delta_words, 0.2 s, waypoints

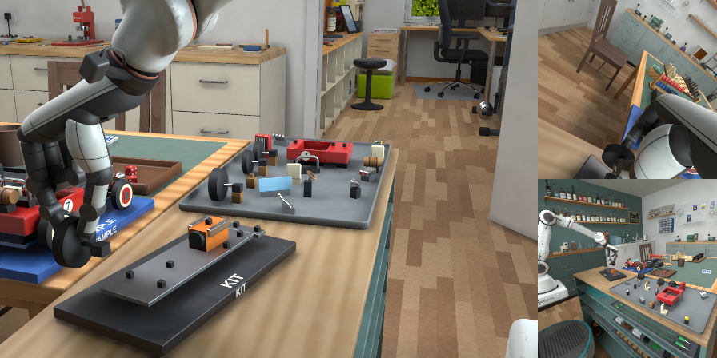R -239 269 680, -1 100 -1, -93 -1 37, 6, tips 22 46 176, 22 84 178, 10 64 89, -15 61 80, -31 59 72. Base. Camera 1137, 0 30 95, 100 -1 0

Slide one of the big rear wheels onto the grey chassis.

R right 22 down 17 away 17 cw 6 close 6t501514496i502487496m500500500r500500499l501500500 B500500500
